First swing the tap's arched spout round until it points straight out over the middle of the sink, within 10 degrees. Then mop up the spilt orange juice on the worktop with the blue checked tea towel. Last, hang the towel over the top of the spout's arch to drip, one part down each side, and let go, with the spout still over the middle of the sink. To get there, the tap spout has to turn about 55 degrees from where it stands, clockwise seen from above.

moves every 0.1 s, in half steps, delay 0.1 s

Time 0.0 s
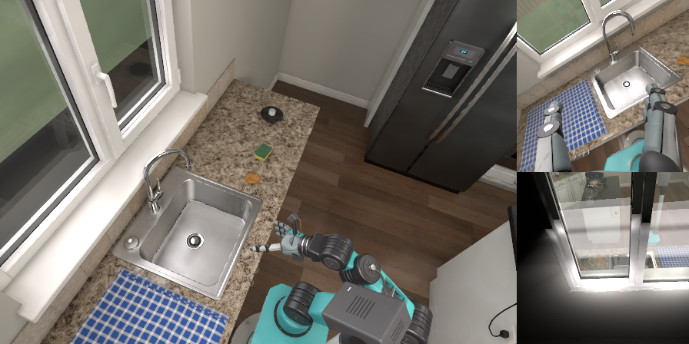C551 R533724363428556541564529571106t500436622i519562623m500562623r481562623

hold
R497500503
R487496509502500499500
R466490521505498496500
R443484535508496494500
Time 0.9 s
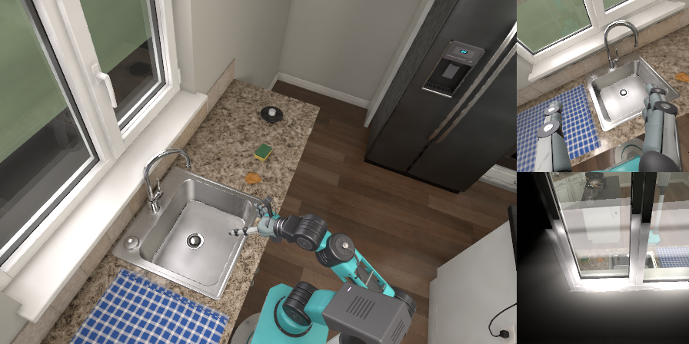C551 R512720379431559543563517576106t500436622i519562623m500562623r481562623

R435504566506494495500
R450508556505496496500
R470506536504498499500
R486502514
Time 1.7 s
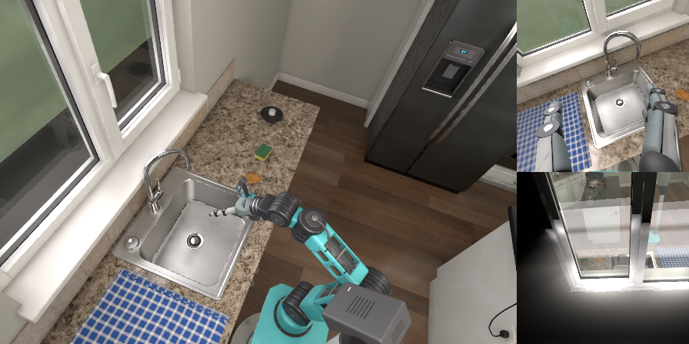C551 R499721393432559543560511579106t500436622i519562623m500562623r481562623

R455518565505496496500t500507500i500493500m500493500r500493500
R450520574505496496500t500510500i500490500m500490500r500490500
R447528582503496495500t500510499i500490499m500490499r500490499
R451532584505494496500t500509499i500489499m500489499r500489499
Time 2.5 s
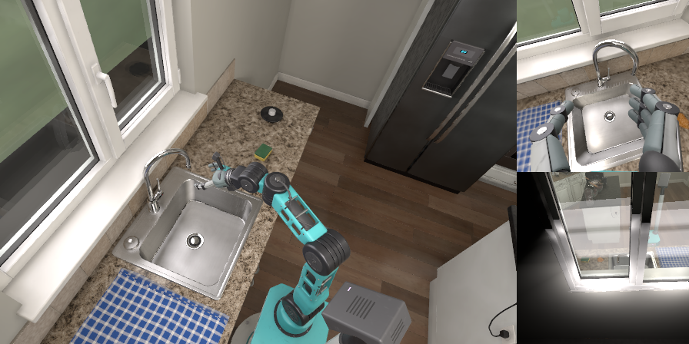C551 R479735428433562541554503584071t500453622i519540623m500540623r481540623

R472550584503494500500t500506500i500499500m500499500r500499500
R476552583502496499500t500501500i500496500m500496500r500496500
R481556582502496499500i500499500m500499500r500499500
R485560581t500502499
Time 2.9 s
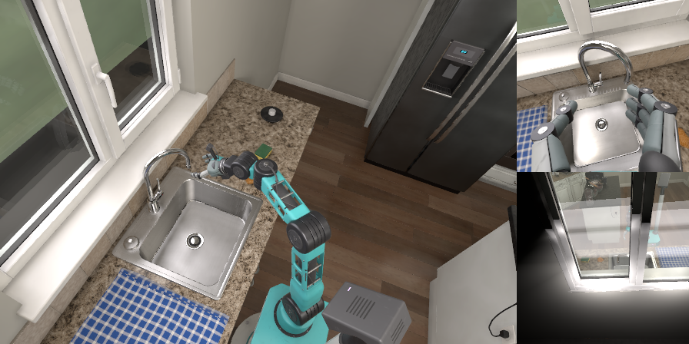C551 R474746446432562539551501586066t500457622i519537623m500537623r481537623

R491562582501496502500i500499500m500499500r500499500
R490564577t500507500i500497500m500497500r500497500
R483566575501498502500t500502500i500501500m500501500r500501500
R473566570t500502500i500499500m500499500r500499500
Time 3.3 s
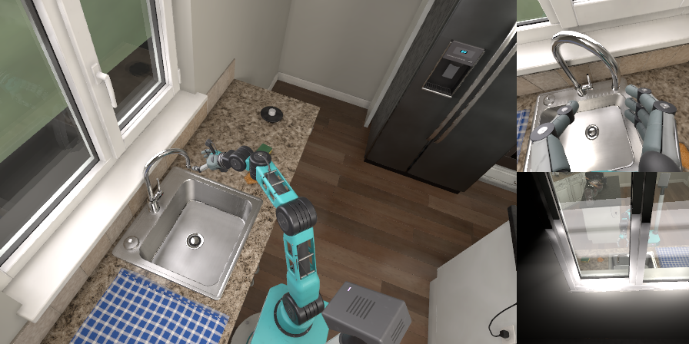C551 R470760464431562538549500587060t500461622i519536623m500536623r481536623

R461566565t500505500i500497500m500497500r500497500
R449562557t500502500
R446556548502498499500t500505500i500496500m500496500r500496500
R453548540t500505500i500495500m500495500r500495500
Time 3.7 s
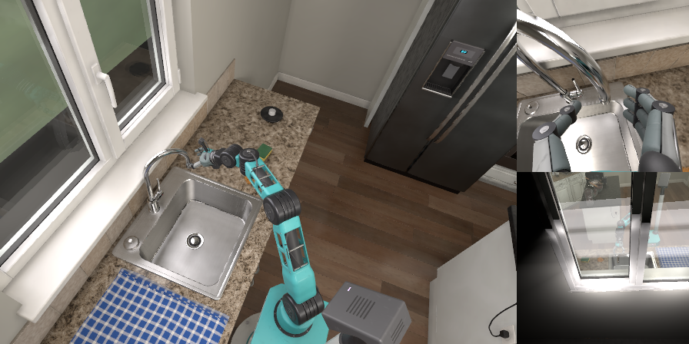C551 R460774477431562538548500588055t500463622i519533623m500533623r481533623

R461538528i500495500m500495500r500495500
R467528517t500505500i500496500m500496500r500496500
R482516510t500501500i500499500m500499500r500499500
Rt500505500i500497500m500497500r500497500
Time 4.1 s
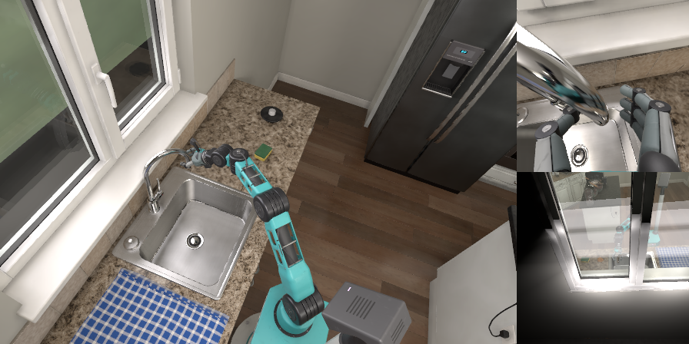C551 R453781482431562538548500588046t500468622i519529623m500529623r481529623

R500498500t500503500i500499500m500499500r500499500
Rt500504500i500498500m500498500r500498500
Rt500501500
R500500500t500504500i500495500m500495500r500495500
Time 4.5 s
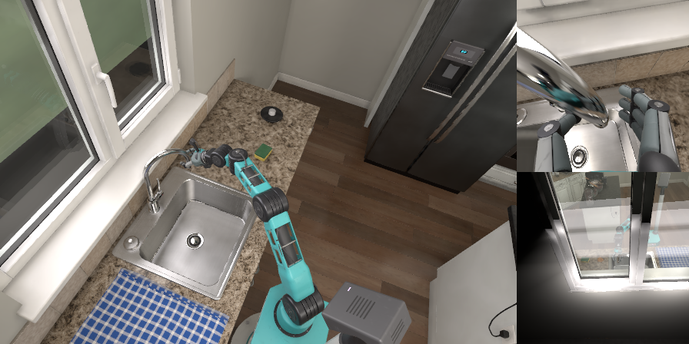C551 R453781482431562538548500588042t500471622i519528623m500528623r481528623

Rt500507500i500492500m500492500r500492500
Rt500510500i500489500m500489500r500489500
Rt500507500i500496500m500496500r500496500
Rt500505498i500498499m500498499r500498499
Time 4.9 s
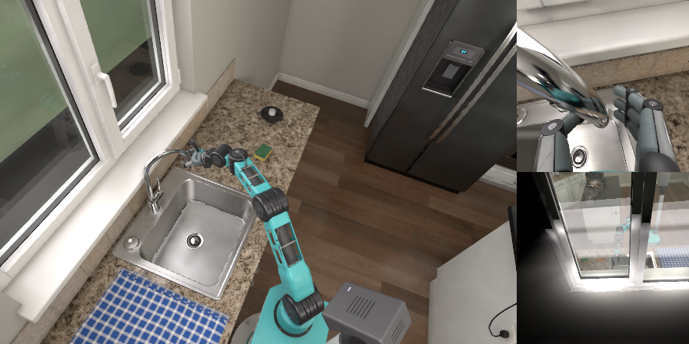C551 R453781482431562538548500588025t500479622i519519623m500519623r481519623

Rt500501500i500499500m500499500r500499500
Rt500504500i500496500m500496500r500496500
Rt500502500i500499500m500499500r500499500
Rt500507498i500497499m500497499r500497499
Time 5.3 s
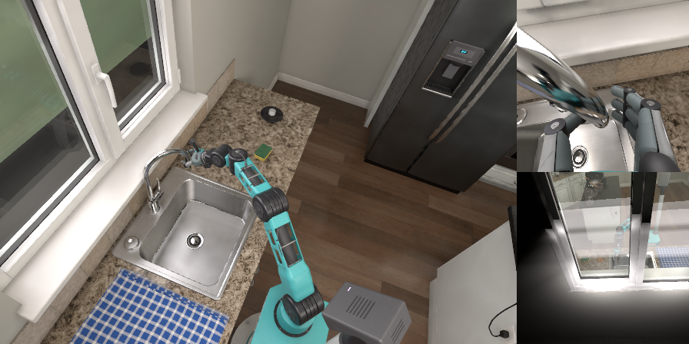C551 R453781482431562538548500588021t500481622i519517623m500517623r481517623

Rt500500501i500498500m500498500r500498500
Rt500503499
Rt500506498i500497499m500497499r500497499
Rt500511496i500496499m500496499r500496499
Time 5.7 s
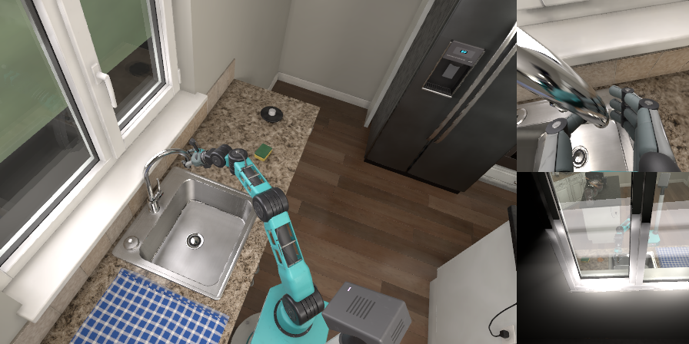C551 R453781482431562538548500588017t500483621i519515623m500515623r481515623

R503500497
R513500481500502500500t500509497i500496499m500496499r500496499
R524498464
R531498444500504500500t500507498
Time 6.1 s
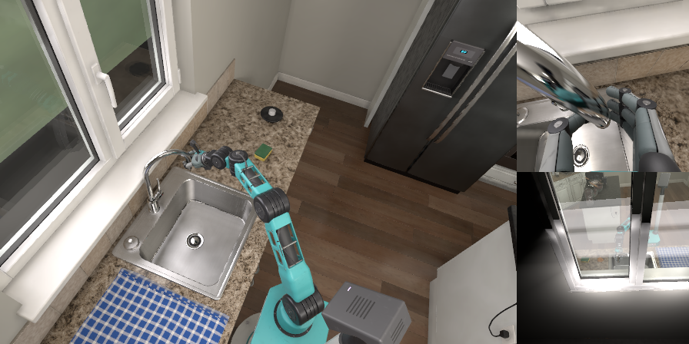C551 R455781477431562538548500587009t500487620i519511621m500511621r481513622

R531498432t500505498i500500501m500500501
R526498425500502500500t500503500i500501501m500501501r500498500
R522498424500504500500t500501500i500502501m500502501r500499500
R515498422t500499500i500502500m500502500
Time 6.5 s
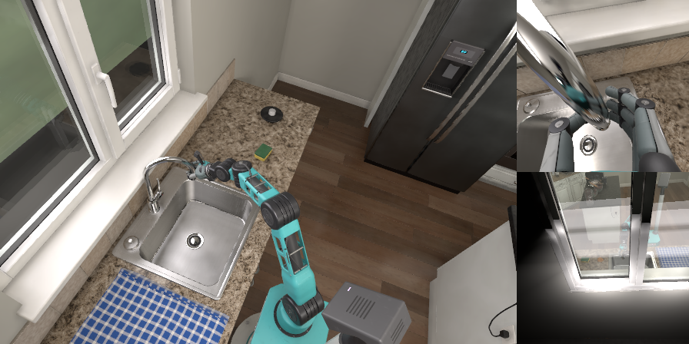C551 R460781462432561541551499586010t500487621i519511622m500511622r481513622

R506500421497502500500r500501500
R498500420497504500500i500502500m500502500
R490500424t500499500i500502501m500502501
R488500437r500498500
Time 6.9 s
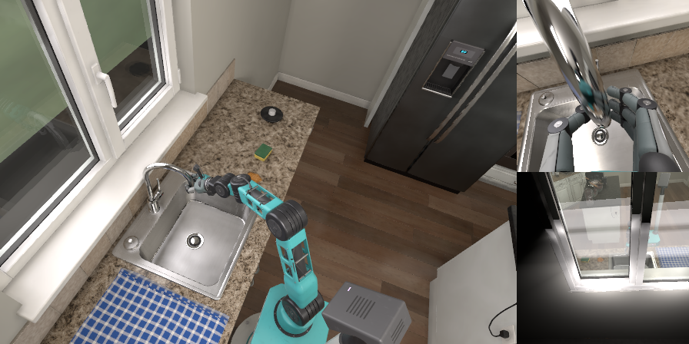C551 R460781445433561542553500585013t500485621i519513622m500513622r481515623

R488500452502502499500t500501500i500500501m500500501r500497499
R492500472i500499500m500499500
hold
Rt500502500
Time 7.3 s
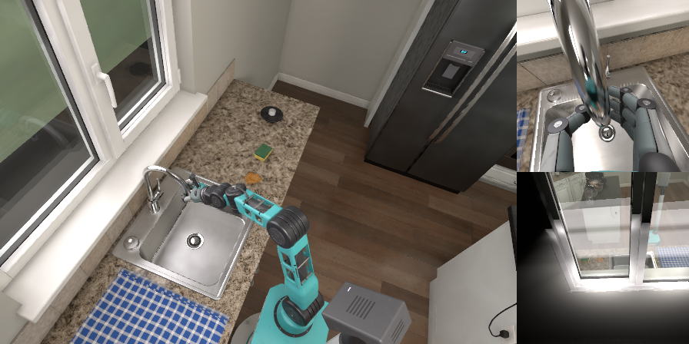C551 R459781438434561543554499584014t500485621i519513623m500513623r481515623

Rt500501500r500498500
hold
Rr500499500
Rt500499500i500501500m500501500r500500499
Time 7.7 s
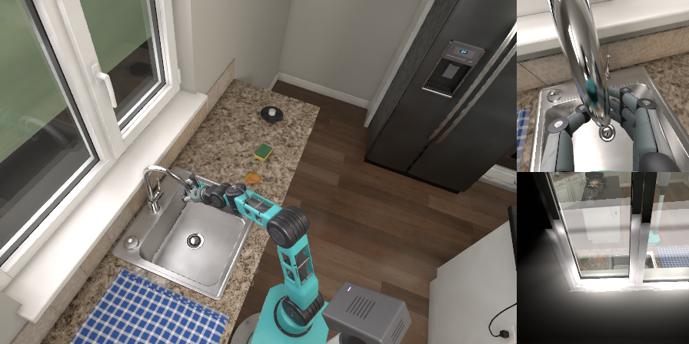C551 R459781438434561543554499584013t500485622i519513623m500513623r481515623

Rr500501500
Rt500498500i500502500m500502500r500501500
Ri500502500m500502500r500502500
Rt500497500i500504500m500504500r500504500
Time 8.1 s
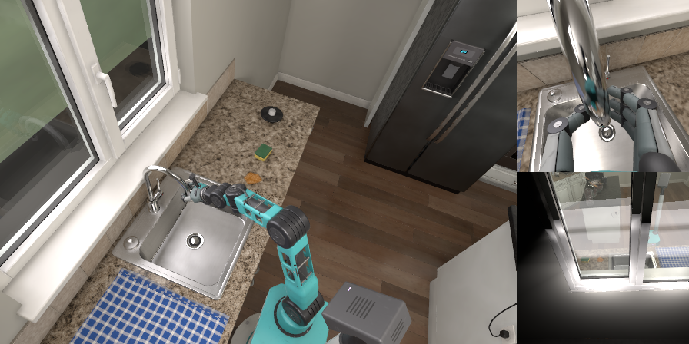C551 R459781438434561543554499584017t500483622i519515623m500515623r481516623

Rt500493500i500508500m500508500r500507500
Rt500493500i500508500m500508500r500507500
Rt500494500r500504500
Rr500502500
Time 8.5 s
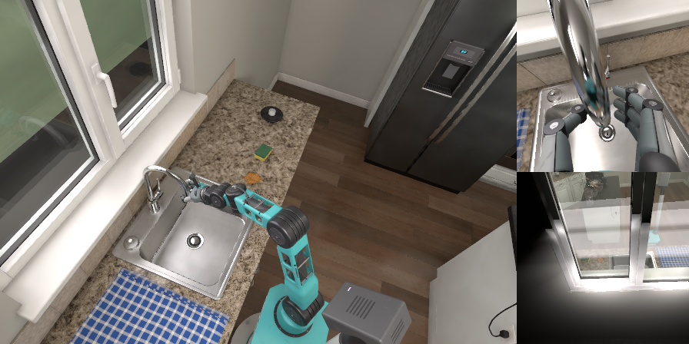C551 R459781438434561543554500584030t500477622i519522623m500522623r481523623

hold
R503498497t500498500i500501500m500501500r500501500
R524496485t500495500i500505500m500505500r500505500
R547492468t500498500i500502500m500502500r500502500
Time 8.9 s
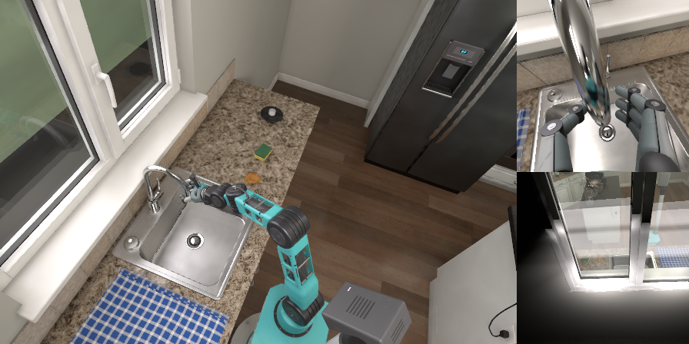C551 R461780437434561543554499584035t500474622i519524623m500524623r481524623

R564492448t500496500i500504500m500504500r500504500
R565496429t500493500i500506500m500506500r500506500
R537510414497498500500t500490500i500509500m500509500r500510500
R502526404499496498500t500488500i500511500m500511500r500511500
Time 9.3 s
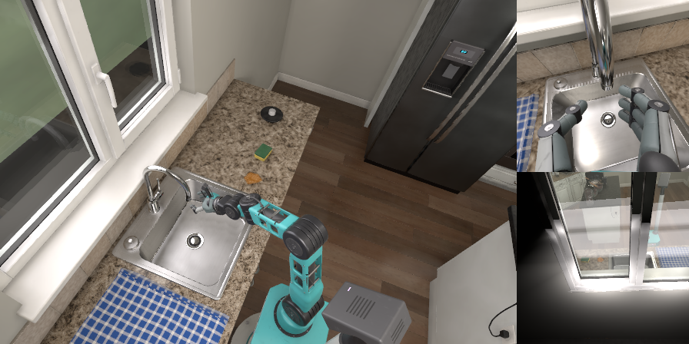C551 R473780422433561542553500585047t500468622i519531623m500531623r481531623

R479538402500496497500t500488500i500512500m500512500r500512500
R471542404502494499500t500487500i500512500m500512500r500512500
R469548408502492499500t500487500i500512500m500512500r500512500
R470554410500492497500t500487500i500512500m500512500r500512500
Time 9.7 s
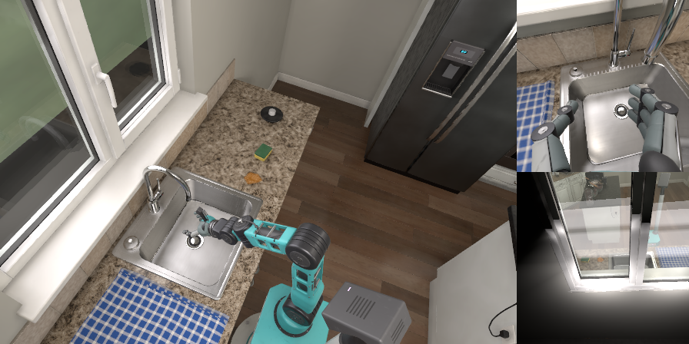C551 R467789400432562540549499587075t500455622i519545623m500545623r481545623

R472558411502490496500t500489500i500512500m500512500r500512500
R473560413505488496500t500487500i500512500m500512500r500509500
R476560413505488496500i500511499m500511499r500507500
R476562413505490496500r500506500
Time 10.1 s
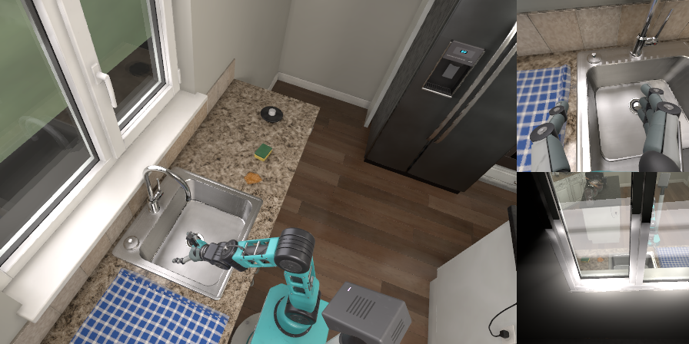C551 R461803381431563536542495591104t500441622i519560623m500560623r481557623

R474562411505490496500t500495500i500503500m500503500r500505500
R473560413505488496500
R474560414503488495500
R477560417502488496500
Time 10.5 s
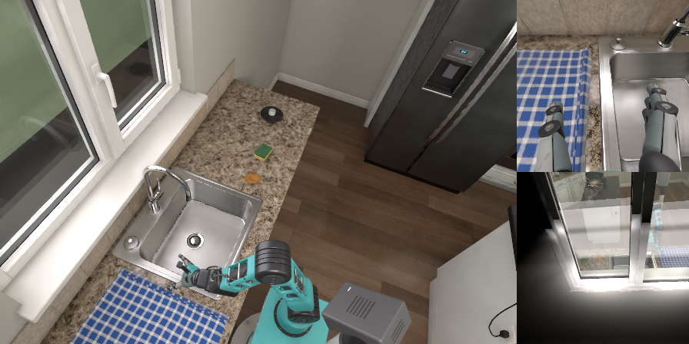C551 R455816361430564532534491594106t500436622i519563623m500563623r481563623

R481548432503490497500
R487534451503494497500
R491518474
R496506493
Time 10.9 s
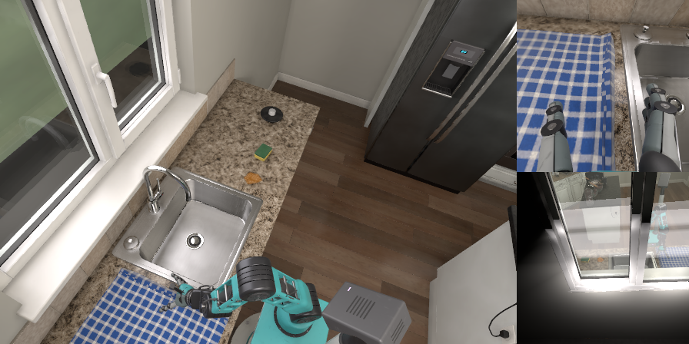C551 R451824350429564530529488595106t500436622i519563623m500563623r481562623

hold
hold
R498520491500498500500
R493540482
